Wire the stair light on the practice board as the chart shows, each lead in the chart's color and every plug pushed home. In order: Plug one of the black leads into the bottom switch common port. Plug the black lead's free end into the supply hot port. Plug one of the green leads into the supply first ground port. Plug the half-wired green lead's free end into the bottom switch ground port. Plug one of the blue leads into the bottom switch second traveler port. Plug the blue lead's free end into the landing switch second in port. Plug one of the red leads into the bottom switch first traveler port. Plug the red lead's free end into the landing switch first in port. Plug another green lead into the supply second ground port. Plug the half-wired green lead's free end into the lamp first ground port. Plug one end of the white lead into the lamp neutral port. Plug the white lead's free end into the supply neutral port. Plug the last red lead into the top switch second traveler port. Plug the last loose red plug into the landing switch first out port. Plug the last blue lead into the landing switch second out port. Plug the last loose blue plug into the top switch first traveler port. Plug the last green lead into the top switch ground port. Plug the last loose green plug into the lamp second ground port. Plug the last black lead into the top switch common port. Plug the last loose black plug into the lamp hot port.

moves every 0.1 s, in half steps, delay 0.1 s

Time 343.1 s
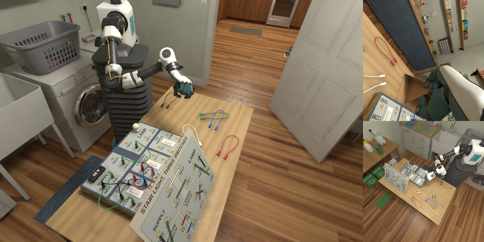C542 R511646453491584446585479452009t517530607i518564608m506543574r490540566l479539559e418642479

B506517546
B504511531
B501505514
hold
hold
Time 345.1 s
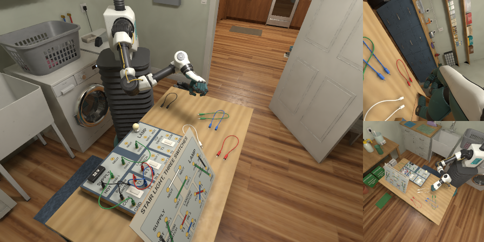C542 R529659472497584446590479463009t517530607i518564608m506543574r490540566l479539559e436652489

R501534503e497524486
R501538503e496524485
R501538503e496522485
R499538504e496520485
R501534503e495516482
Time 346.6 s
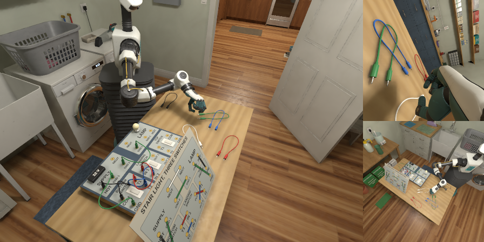C542 R529687473496584445591480463009t517530607i518564608m506543574r490540566l479539559e435661477

hold
hold
R505492486502510494500e498494499
R508484467503520485500e504492498
R512476443505532475500e508506503
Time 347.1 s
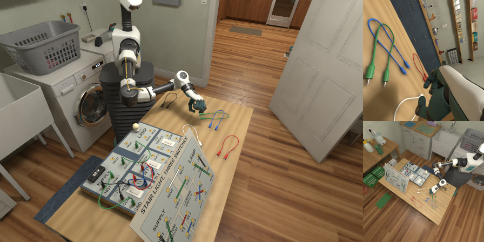C542 R530686470496584447588478459009t517530607i518564608m506543574r490540566l479539559e435660477

R513474429507540468500
R509476426508544467500
R506478427508546467500
R503482429508546467500
R497486430508546467500
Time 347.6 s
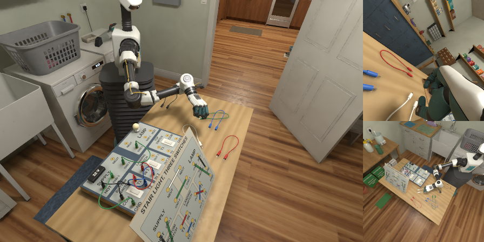C542 R533681451502589454557462428009t517530607i518564608m506543574r490540566l479539559e439668480

R495490433508546467500
R491494438507546468500
R491500443507548468500
R491504450509548470500
R491510457509548470500
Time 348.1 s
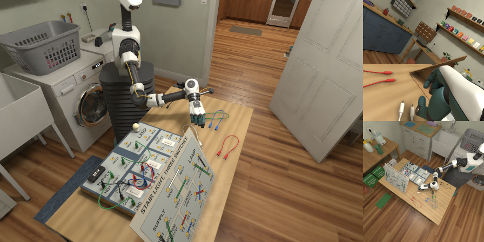C542 R532680434510591460509459409009t517530607i518564608m506543574r490540566l478539559e448674486

R492516463508548471500
R493520471509548472500
R496522481508550474500
R502526494507550476500
R508528506506550477500
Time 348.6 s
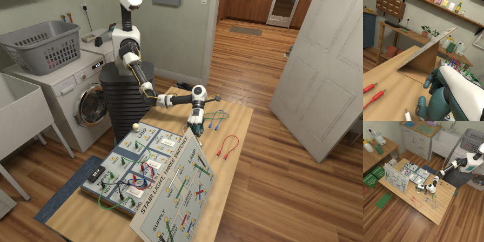C542 R532686426516591463458472414009t517530607i518564608m506543574r490540566l479539559e462677495

R514528522505552479500
R522528535504550481500
R522532539503540485500
R516536533501528491500
R508534520501514496500
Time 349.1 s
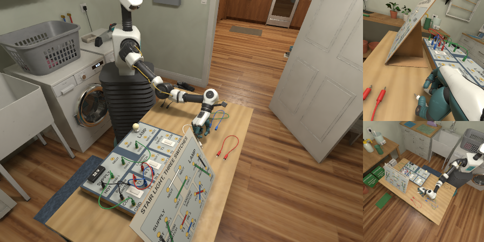C542 R537695432515590460422486439009t517530607i518564608m506543574r490540566l479539559e481672509

R502528508
R496516502
R494504501500500500500
R496496502
hold
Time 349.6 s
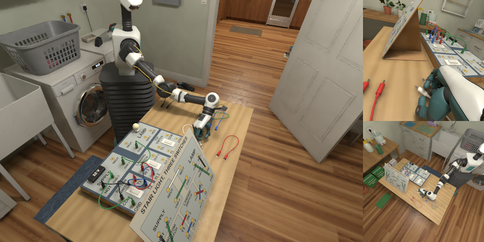C542 R538701434515590459420487442009t517530607i518564608m506543574r490540566l479539559e484672512

hold
hold
R496494502
R495494504
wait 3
R485510494
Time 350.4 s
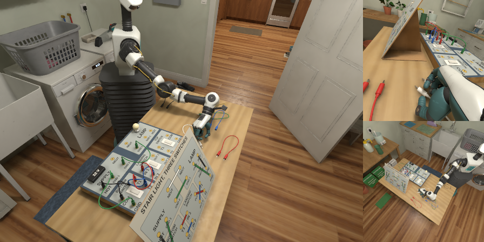C542 R538701434515590459420487442009t517530607i518564608m506543574r490540566l479539559e483672512

R474522489
R475528487
R485522494
R493520500
R497518505
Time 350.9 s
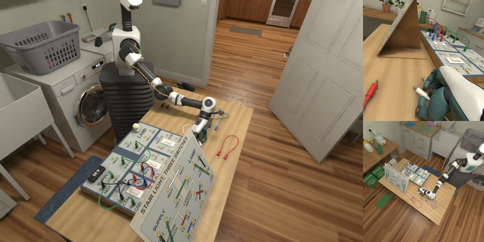C542 R534707431515590459420487442009t517530607i518564608m506543574r490540566l479539559e479676510

R497510505
Rt500499500
hold
hold
Rt499503501i501495500
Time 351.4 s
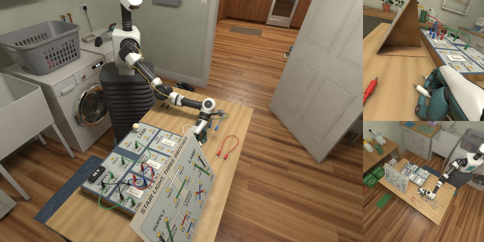C542 R534709431515590459420487442008t518530606i518564608m506543574r490540566l479539559e479676510

hold
Rt499504501i500495500
Ri500495500
Rt499501501i500499500
Rt500504498i502493496m500500499r500500499l500500499
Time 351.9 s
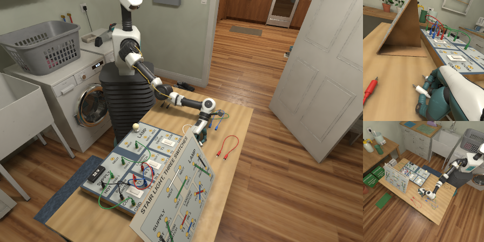C542 R534709431515590459420487442002t518534606i518559609m507543574r490540566l479539559e479676510

Rt501511493i503487491m500500497r500500497l501500497
Rt501516490i503483488
Rt501515492i502484490m500500497r500500497
R496498502t502517492i502482489m500500497r500500497l501500498
Rm500500497l500500498
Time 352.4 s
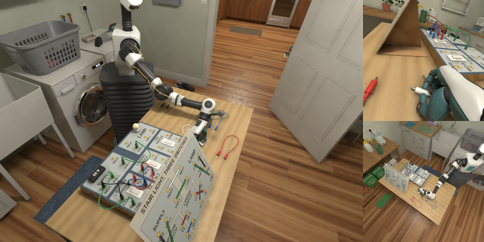C542 R534709431515590459420487442000t518535605i520557608m507543570r490540562l479539556e479676510

Rt502517491m500500497r500500497l500500498
Rm500500497l500500498
Rm500500497r500501497l500501498
R496498502
R496494502m500501498l500501498
R496486502m500501498r500501499
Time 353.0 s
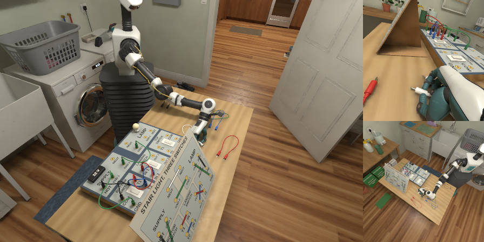C542 R534709431515590459420487442000t518535605i519557608m507543565r490541558l479540552e479676510

R496476502500498500500
R496464502t502513493i502487491m500501498r499501499l500501499
R497454505500496500500t502508496i501491494r499501498
R497444505500494500500t502507497i501492495l500501499
R494436505502492501500r500502499
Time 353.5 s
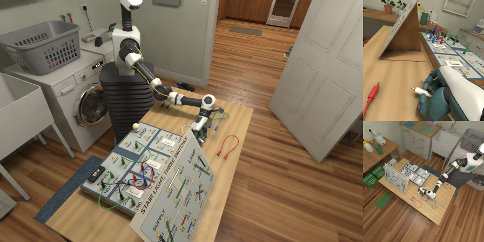C542 R534702432516590460421487440001t517535606i518557608m507545562r490542556l478541551e478676509

R494426505502490501500
R495416507501488503500
R495404507502486504500
R494400508504482505500
R493394510502478504500
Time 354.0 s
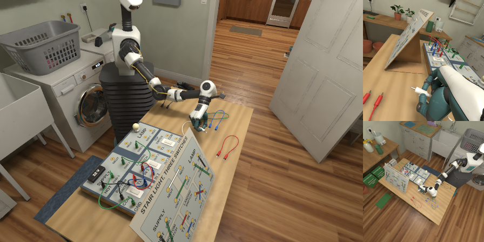C542 R533680433518591464429486431001t518535606i519557608m507545562r490543555l478542550e477672504

R493394510502478504500
R493390510504476505500
R494390513504474505500
R494390513504474505500
R494390513504474505500
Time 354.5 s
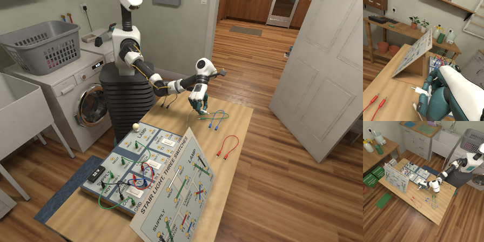C542 R532652435521593471447486416001t518535606i519557608m507545562r490543555l478542550e480663501

R498396513503472507500
R503402514501470506500
R509410518501468506500
R514420522500466507500
R520428524497462508500
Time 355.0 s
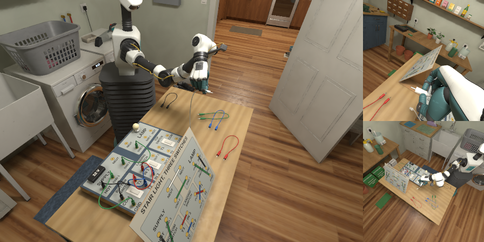C542 R533627439522595479473486405001t518535606i519557608m507545562r490543555l478542550e488647504

R527436528494458508500
R533446533493456510500
R538454536492452509500t503508496m500500501l500500501
R544462542487450508500
R549470546484448509500
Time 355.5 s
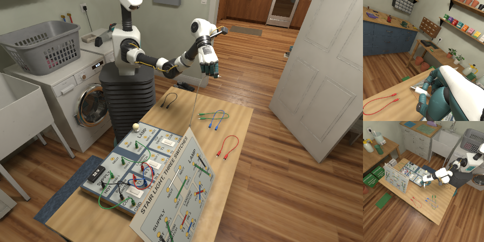C542 R543613447521596483514479403001t519535606i519557608m507545562r490543555l478542551e493636510

R551472549483446508500
R550474551481446506500t501509496
R550474554478446507500t502511495i502490494
R551472557475446505500t502513493i502488492
R547468559473448504500t501508496i500492495m500500499l501500500
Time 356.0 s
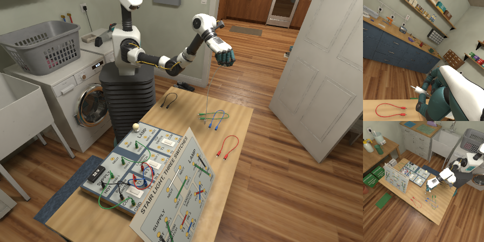C542 R557606460524594476560467427001t519535606i521557608m507545563r490544555l478542551e497635516

R546468560472450502500t502509495i500490494
R544466564468450500500t502508496i501492495
R541464564467452499500
R537462566466454496500t502511495i501490494
R534460567467456495500t502513493i502488492m500500501
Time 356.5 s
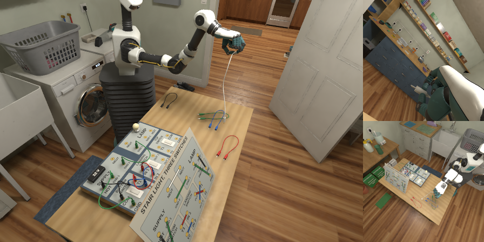C542 R570598476537586464584453474001t519535606i519557608m507545562r490544555l478542551e500635523

R531462565467458495500t502514492i502486491
R527464560468462493500t502516491i503485490
R521468551473468494500t502514492i503487492
R518472544477474494500t502516491i503486491
R513474538480478494500t501512494i502490494m500500499
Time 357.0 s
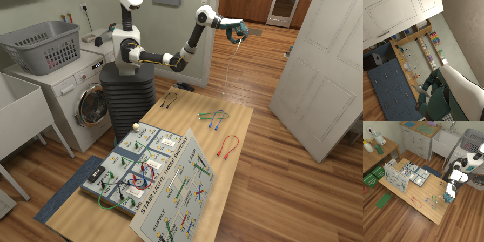C542 R579589491554572457583447518001t520535606i519556608m507545563r490544555l478542551e502634528

R509478533485482494500t501507496i502493496l500500499
R505482525489486495500
R502488518491490496500
R500492510l500500501
hold
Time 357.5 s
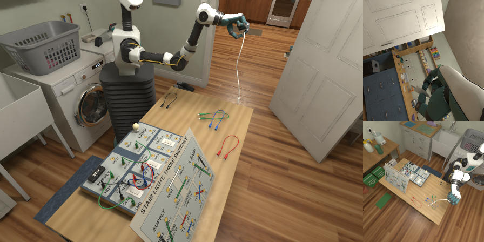C542 R581585498563564456578447535001t520535606i520556608m507545562r490544555l478542550e502634530

hold
hold
B500500499
B499500493
B498500482
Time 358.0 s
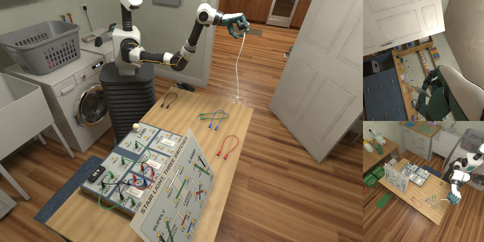C542 R581585498563564456578447534001t520535606i520556608m507545562r490544555l477542551e502634530

B497500470
B495501460
B494501451
B493501441
B493501434
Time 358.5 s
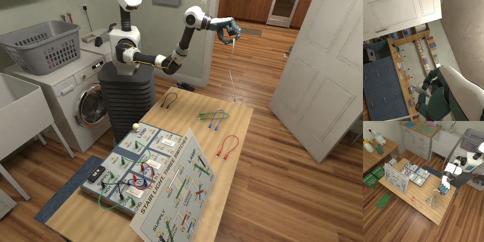C542 R562585474556564448582447523001t520535606i520556608m507545562r490544555l477542551e491634519

B492501429
B492501424
B491501422
B491501423
B491501423
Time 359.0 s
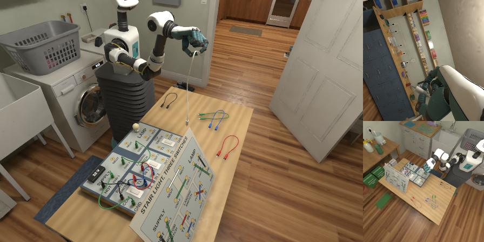C542 R518585437539564434585447499001t520535606i520556608m507545562r490544555l477542551e462634501

B492502426
B492502430
R501496506 B493501437
B494500444
B495500453
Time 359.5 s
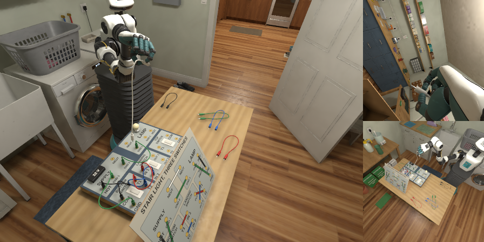C542 R467584416521564426582447477001t520535606i520556608m507545562r490544555l477542551e429634491

B496501462
B497501474
B498500484
hold
hold
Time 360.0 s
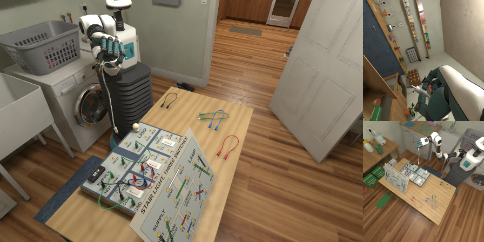C542 R446585411513564424579447469001t520535606i520556608m507545562r490544555l477542551e414634490

hold
hold
hold
hold
hold
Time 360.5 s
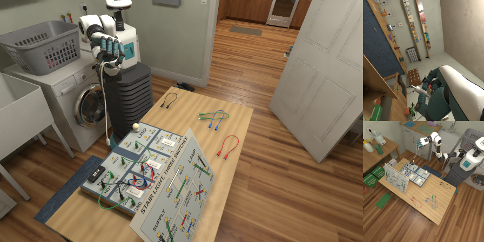C542 R446585411513564424579447469001t520535606i520556608m507545562r490544555l477542551e413634490

hold
R505502506499496502500
R510506510498490506500
R515510513496486509500
R520514516495482511500
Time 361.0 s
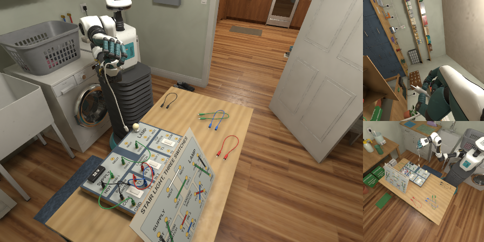C542 R447586412515564424582449473001t520535606i520556608m507545562r490544555l477542551e413635490

R526522523494476513500
R531526526490470515500
R535530531488464518500
R537534538486460520500t501510495i501491494m500500501l501500500
R543538544484454520500t501512494i501489493
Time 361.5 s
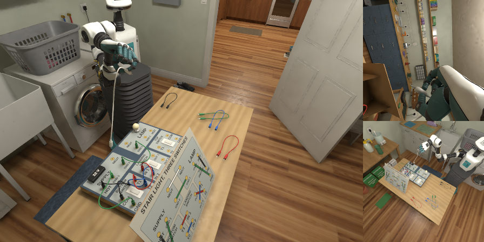C542 R456594418526560424592461500001t520535606i520556608m507545562r490544555l478542551e411640489

R545540550481450521500t501514493i501487492
R543540554479448520500t502515491i501486490
R539540553479450520500t502517490i501484489
R533538551480452515500t503518490i503484489
R529536549482456512500
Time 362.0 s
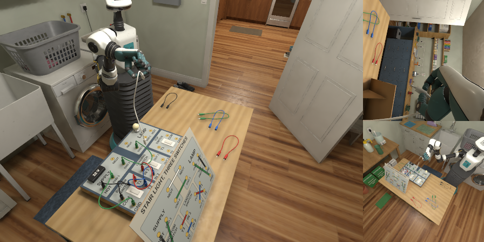C542 R468605431548553430587482547001t520535606i519556608m507545563r490544555l478542551e408648488

R523534545483462510500
R517532538486466510500
R510530531488472507500
R502528526491478503500
R491526516493484503500t502516491i503485491
